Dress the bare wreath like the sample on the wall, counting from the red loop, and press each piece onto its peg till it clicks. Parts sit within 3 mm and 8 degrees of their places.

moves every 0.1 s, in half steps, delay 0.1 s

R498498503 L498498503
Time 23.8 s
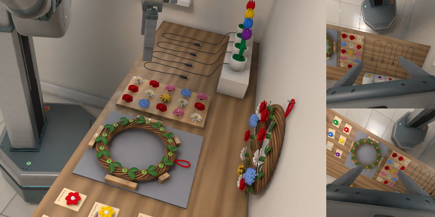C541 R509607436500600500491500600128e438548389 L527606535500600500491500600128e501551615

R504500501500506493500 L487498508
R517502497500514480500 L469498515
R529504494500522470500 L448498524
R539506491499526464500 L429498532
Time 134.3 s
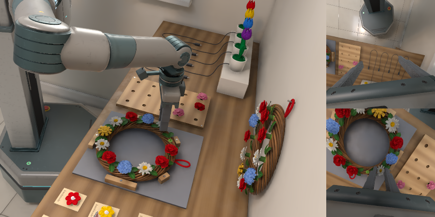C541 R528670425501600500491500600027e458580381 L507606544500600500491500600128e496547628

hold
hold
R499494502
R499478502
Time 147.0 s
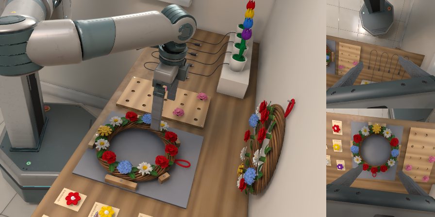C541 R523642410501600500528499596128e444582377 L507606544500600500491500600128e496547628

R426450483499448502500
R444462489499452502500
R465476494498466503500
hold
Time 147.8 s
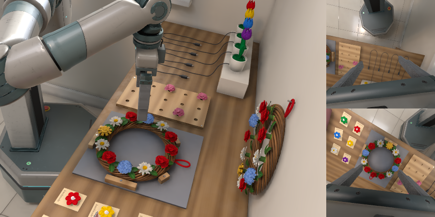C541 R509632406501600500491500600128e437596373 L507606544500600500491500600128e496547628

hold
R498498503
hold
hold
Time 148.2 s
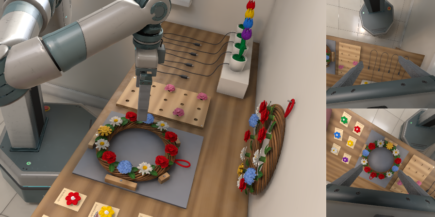C541 R509632406500600500491500600128e437596373 L507606544500600500491500600128e496547628

hold
hold
hold
hold
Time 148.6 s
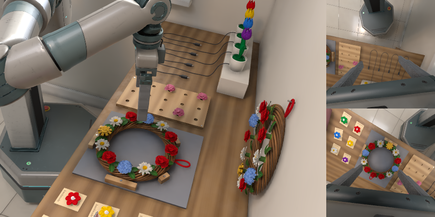C541 R509632406500600500491500600128e437596373 L507606544500600500491500600128e496547628

done
